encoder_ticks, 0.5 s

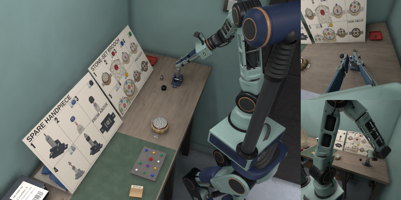R joints -12 15 -46 130 75 61 49, 479 -26 977, 53 53 -66, 71 -70 1, 18. Torso joints 285. Camera -383 925 1914, 55 -47 -69, -66 -76 0
1908,2214,1519,3524,2906,2738,2603,18,285

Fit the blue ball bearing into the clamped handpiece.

1906,2214,1520,3525,2904,2733,2604,31,285
